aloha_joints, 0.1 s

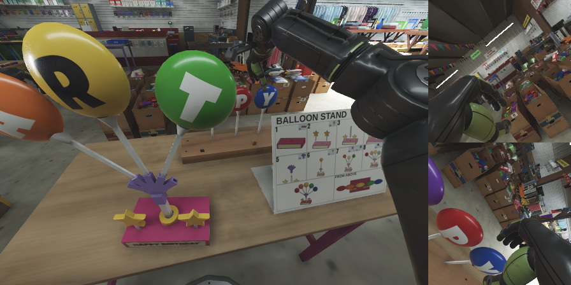R joints 115 9 -93 48 73 -76 14, 684 -116 290, 19 -39 -90, 95 30 7, 64, tips 15 7 125, 21 86 126, 4 86 126, -12 87 122, -28 88 109. L joints 47 95 -27 93 72 -35 22, 520 584 282, 63 14 -76, -75 -16 -64, 22, tips 16 -28 125, 24 -65 126, 6 -66 125, -10 -40 66, -21 -39 60. Torso joints 221. Base. Camera 107 9 462, 78 6 -63, 8 -100 0
[0.815, 1.655, -0.465, 1.622, 1.253, -0.613, 0.380, 0.23, 0.016, -0.028, 0.125, 0.024, -0.065, 0.126, 0.006, -0.066, 0.125, -0.010, -0.040, 0.066, -0.021, -0.039, 0.060, 2.011, 0.165, -1.629, 0.830, 1.267, -1.322, 0.242, 0.67, 0.015, 0.007, 0.125, 0.021, 0.086, 0.126, 0.004, 0.086, 0.126, -0.012, 0.087, 0.122, -0.028, 0.088, 0.109, 0.221, 0.000, 0.000, 0.000]

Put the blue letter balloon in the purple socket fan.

[0.816, 1.656, -0.464, 1.623, 1.255, -0.614, 0.379, 0.23, 0.016, -0.028, 0.124, 0.024, -0.065, 0.126, 0.006, -0.066, 0.125, -0.010, -0.040, 0.066, -0.021, -0.039, 0.060, 1.968, 0.081, -1.671, 0.691, 1.210, -1.265, 0.155, 0.67, 0.015, 0.007, 0.125, 0.021, 0.086, 0.126, 0.004, 0.087, 0.126, -0.012, 0.087, 0.122, -0.028, 0.090, 0.109, 0.221, 0.000, 0.000, 0.000]
